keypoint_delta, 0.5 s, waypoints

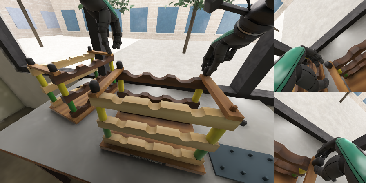R 254 132 329, -4 100 4, 29 -3 96, 16, tips 14 32 124, 24 62 125, 5 63 126, -10 43 56, -22 42 51. L -86 61 364, 0 100 0, -31 0 -95, 40, tips 15 -19 124, 23 -74 125, 6 -74 125, -10 -40 66, -22 -39 59. Base. Head -1 20. Camera 1202, 0 57 82, 100 0 0

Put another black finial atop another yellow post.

R500507501504500512495501484t503513496i498493498m501494498r500500500l500500500 L500500501499501495501501504t500500500i500500500m500501500r500500499l500500500 B500500500
